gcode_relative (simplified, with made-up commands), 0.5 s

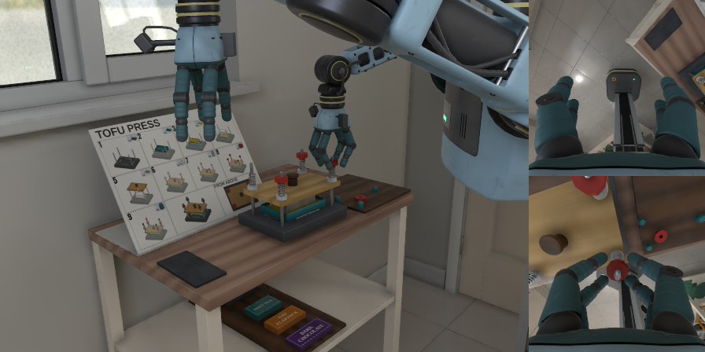R 300 -397 145, 0 1 -100, -82 -57 0, 25, tips 19 -20 131, 19 21 131, -19 19 131, -19 -20 131. L 495 86 347, 0 0 -100, 0 -100 0, 112, tips 19 66 131, 19 -66 131, -19 -66 131, -19 66 131. Base. Camera 335 778 489, 11 -95 -31, -99 -10 -3

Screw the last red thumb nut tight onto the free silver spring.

T1 G91 G1 X-0.9 Y-1.5 Z21.3 A-0.4 B-0.1 C1.0 S22.8
